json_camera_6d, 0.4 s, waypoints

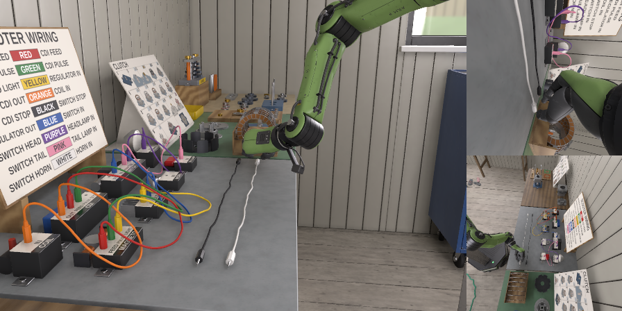R 64 0 1180, 5 28 96, -99 -12 8, 9, tips 15 30 124, 16 64 126, 6 43 74, -10 40 66. Base. Camera 358, 0 -96 -28
{"arm": {"position": [0.064, 0.000, 1.180], "rotation": [-0.142, 0.953, -0.266, -0.989, -0.124, 0.082], "gripper": 0.009, "thumb": [0.015, 0.030, 0.124], "index": [0.016, 0.064, 0.126], "middle": [0.006, 0.043, 0.074], "ring": [-0.010, 0.040, 0.066]}, "base": [0.000, 0.000, 0.000]}

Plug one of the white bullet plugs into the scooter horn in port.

{"arm": {"position": [0.065, 0.018, 1.188], "rotation": [-0.126, 0.945, -0.303, -0.989, -0.096, 0.111], "gripper": 0.009, "thumb": [0.015, 0.030, 0.124], "index": [0.015, 0.063, 0.126], "middle": [0.006, 0.043, 0.075], "ring": [-0.010, 0.040, 0.066]}, "base": [0.000, 0.000, 0.000]}
